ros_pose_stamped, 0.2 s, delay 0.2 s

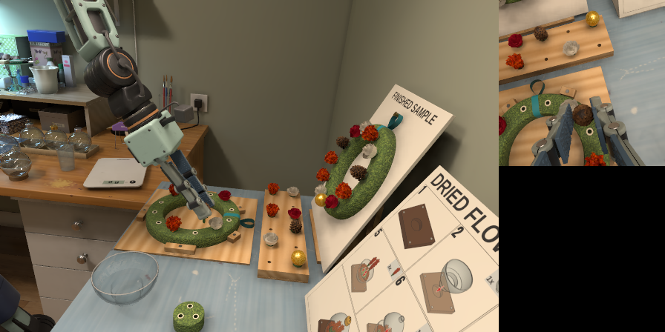R 517 -41 80, 52 -20 -83, -36 -93 0, 25. Camera 415 -603 410, 30 87 -40, 95 -29 7
pose: {position: {x: 0.5173, y: -0.0408, z: 0.0796}, orientation: {x: 0.940, y: -0.174, z: 0.288, w: 0.051}}
gripper: {position: 0.0248}

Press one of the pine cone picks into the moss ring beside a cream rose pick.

pose: {position: {x: 0.5012, y: -0.0332, z: 0.0580}, orientation: {x: 0.940, y: -0.173, z: 0.289, w: 0.051}}
gripper: {position: 0.0191}
